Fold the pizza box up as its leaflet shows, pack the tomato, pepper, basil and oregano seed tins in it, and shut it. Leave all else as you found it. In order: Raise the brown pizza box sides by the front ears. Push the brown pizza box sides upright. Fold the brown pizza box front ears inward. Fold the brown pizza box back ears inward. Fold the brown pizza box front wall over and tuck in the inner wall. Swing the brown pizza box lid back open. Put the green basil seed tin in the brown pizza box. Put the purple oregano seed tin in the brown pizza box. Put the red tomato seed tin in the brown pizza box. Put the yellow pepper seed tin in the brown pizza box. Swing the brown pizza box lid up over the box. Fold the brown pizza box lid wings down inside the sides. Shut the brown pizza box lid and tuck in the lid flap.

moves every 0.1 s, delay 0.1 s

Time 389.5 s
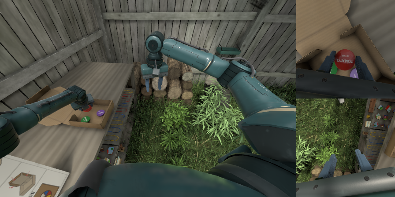C543 R509582353500600500403500476050e578547328 L402634367472589537579500561052e412557276

L500528500501502501500
L499516499501501501500
L498506499
L499501499
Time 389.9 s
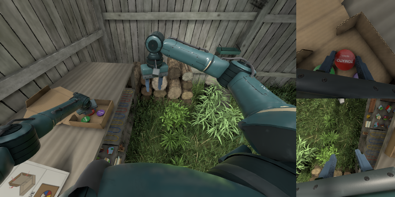C543 R509582353500600500403500476050e578547328 L403643368472587540582500558052e419564277

hold
L500501500500500500526
L499500500
hold
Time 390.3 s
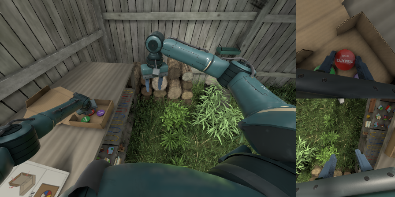C543 R509582353500600500403500476050e578547328 L403643367472587540582500558057e419565277

hold
hold
hold
L500497500500499500500
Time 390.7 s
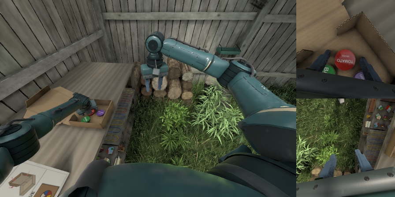C543 R509582353500600500403500476050e578547328 L403643367472587540582500558078e419564277

L501482500499498498500
L501464499498497496500
L500452491497493493500
L499454480495488490500e466468488
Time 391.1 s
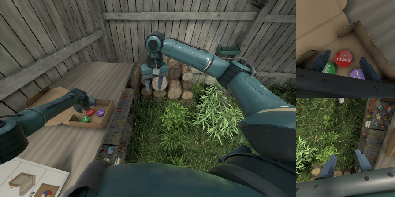C543 R509582353500600500403500476050e578547328 L403633367474589537580498561078e414560276

L491462466493483485500e462472482
L483472455490480481500
L473484448489480481500
L467494445490481482500
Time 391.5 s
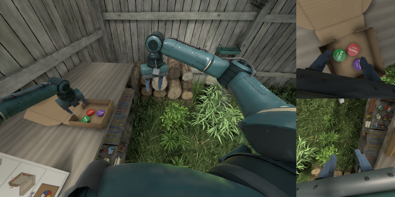C543 R509582353500600500403500476050e578547328 L398619352487597522561491579078e398549269

L462501444491482483500
L460505443492483484500e469500457
L459507441493484485500
L459508440494485486500
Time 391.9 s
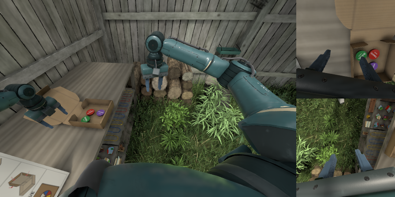C543 R509582353500600500403500476050e578547328 L382619329505599509537489592078e384548253

L460509437495485487500
L460510436496485488500
L462509435497485490500
L464510434497486491500e490497451
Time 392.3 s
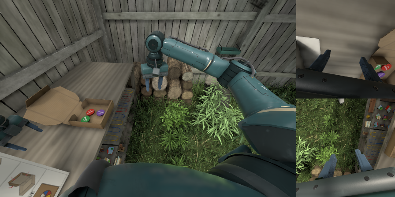C543 R509582353500600500403500476050e578547328 L366622303521597506514491599078e375550232

L466510433498486492500e493495453
L467510433498486494500
L469510430497486496500
L471510429497486497500
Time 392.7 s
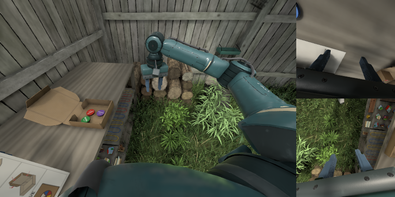C543 R509583353500600500403500476050e578547328 L351627274530595509492494599078e371549212

L473510431497486499500
L474509430496486500500
L475508430495486502500
L476507431495485503500
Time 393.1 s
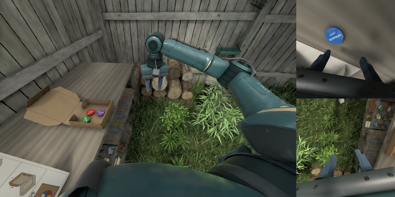C543 R509583353500600500403500476050e578547328 L340631245529595510472499596078e373546195

L477505431494485505500
L477504432494485506500
L478503433493485507500
L480502436493485507500
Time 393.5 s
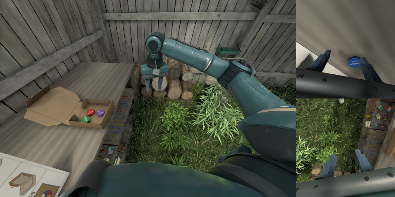C543 R509583353500600500403500476050e578547328 L330633216520598508451503587078e375540183

L482501437493485508500
L483501438493485508500e507492485
L485502441493486508500e505495488
L487504446493487508500e503497493
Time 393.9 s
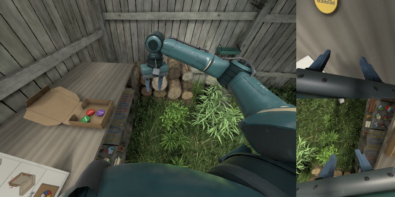C543 R509582353500600500403500476050e578547328 L322633190508600501433505574078e378535177

L489506449493488508500e502497496
L492508455494489507500e500501499
L494505473496493504500e500502500
L498502490
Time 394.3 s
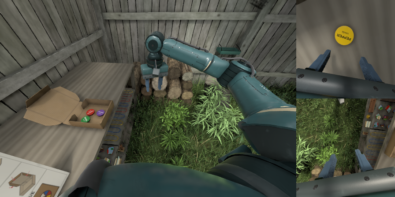C543 R509582353500600500403500476050e578547328 L318635170498600493421503562078e379535175

hold
hold
L500500500
hold
L498502496500500501500
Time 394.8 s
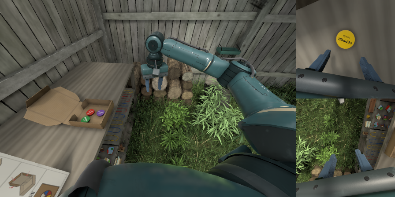C543 R509582353500600500403500476050e578547328 L318636169498600492421503561078e379536175

L495504489499499502500
L493508483497497504500
L492512480495496506500
L492516482495496506500
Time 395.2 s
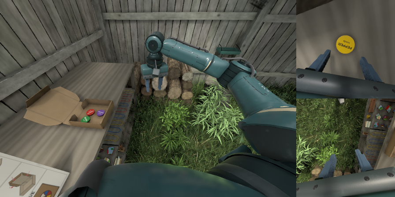C543 R509582353500600500403500476050e578547328 L316638165495599490420502559078e378537176

L494518487
L496514493
L498507497
hold
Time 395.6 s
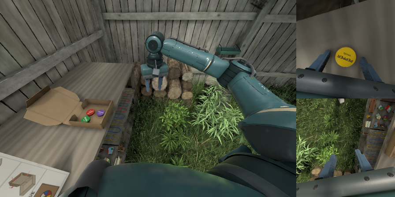C543 R509582353500600500403500476050e578547328 L314644160490598485417500556078e376543181

hold
hold
L500500501500500500460
L500500500500500500460
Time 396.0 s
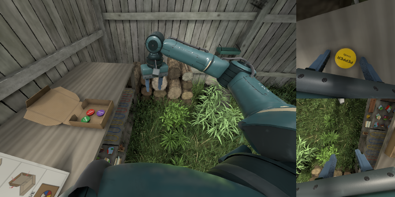C543 R509582353500600500403500476050e578547328 L314644159490598485418500557078e376544182

L500500500500500500460
L500500500500500500460
L500500501500500500460
L500500500500500500490
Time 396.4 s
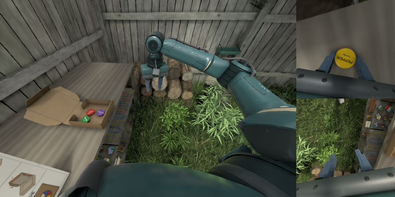C543 R509582353500600500403500476050e578547328 L314644159490598485418500557052e376544182

L501496502501501499490
L502488507502502497490
L505482516503504495500
L508482526504507494500
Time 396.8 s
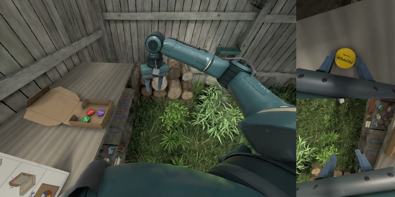C543 R509582353500600500403500476050e578547328 L314642161492599487418501558052e377542180

L510485535505510493500
L511489542505512492500
L512492549505515491500
L513493554506517491500
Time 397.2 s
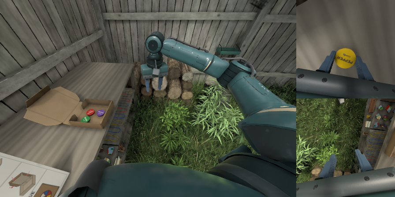C543 R509582353500600500403500476050e578547328 L318636175500600493427505568052e378537176

L514494558506518492500
L517494562506519492500
L519495564505520492500
L521495567505521492500
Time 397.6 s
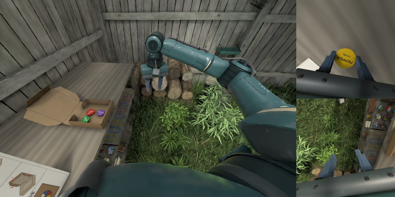C543 R509582353500600500403500476050e578547328 L324633198512599500448506585052e377538178

L523494569505520493500
L525494572504520494500
L527493572504520496500
L529493574504521497500
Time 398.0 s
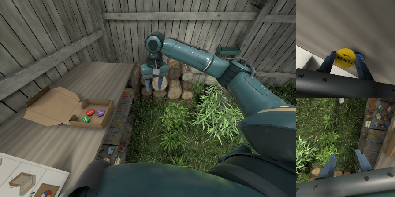C543 R509582353500600500403500476050e578547328 L333631227522598501476505597052e374542186

L530492575504520498500
L531491575503520499500
L532490576504520501500e496508544
L534490577505519503500e498505546
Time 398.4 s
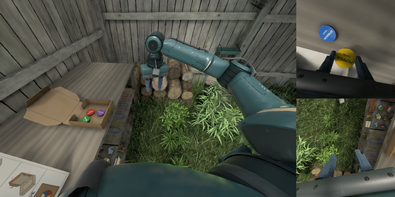C543 R509582353500600500403500476050e578547328 L346628258525597499505500600052e372547201

L533489574505518504500
L534489573505518505500
L535488573506518506500
L536489571507518507500
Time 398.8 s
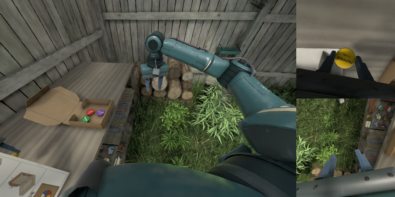C543 R509582353500600500403500476050e578547328 L360623290520598499533494594052e372549221

L539489570508518507500e515499550
L541490566508518507500e518497548
L544492562508518508500
L545495556507519508500
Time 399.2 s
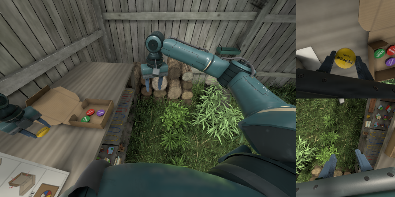C543 R509582353500600500403500476050e578547328 L376618319510599505557490581052e379549242

L548498552507521508500
L551503544506522507500
L551510535505523507500e526503530
L549518527504524508500
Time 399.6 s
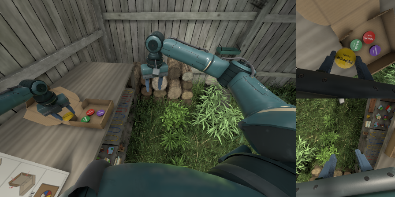C543 R509582353500600500403500476050e578547328 L396618340502599513579490560052e389551259

L543525519502522507500
L536533511501519505500
L526536505501514504500
L518537501500510503500
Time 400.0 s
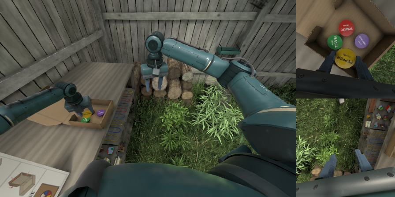C543 R509582353500600500403500476050e578547328 L414627349498599516595497532052e400555269

L510533499500506502500
L506529499500503501500
L502521499
L501510499
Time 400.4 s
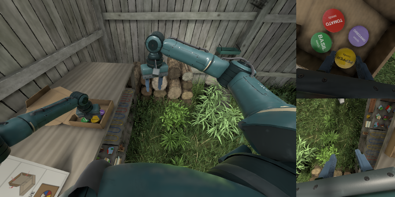C543 R509582353500600500403500476050e578547328 L420642349496599517598500522052e406562271

hold
L500501499500501500500
hold
L500501500500500500500
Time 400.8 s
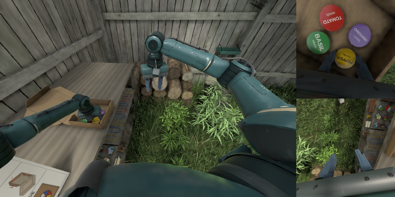C543 R509582353500600500403500476050e578547328 L420644349496598517598500521052e407564271

L500501500500500500526
hold
hold
hold
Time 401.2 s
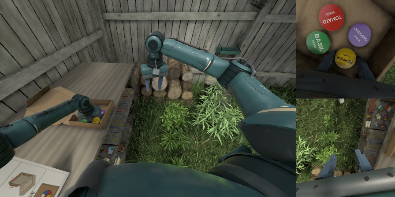C543 R509582353500600500403500476050e578547328 L420644349497599517598500521061e407564270

L500499500
hold
L499489500
L499471500499499500500e490481500
